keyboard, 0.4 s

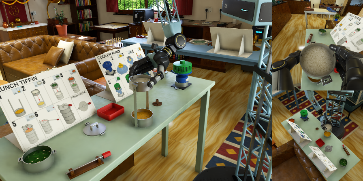R 10 394 1005, -66 47 -58, -67 -3 74, 104, tips 0 -63 176, 30 46 178, 0 64 178, -30 64 178. Base. Camera 627, -2 41 91, 100 4 0

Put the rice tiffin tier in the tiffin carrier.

> f6 w1 x15
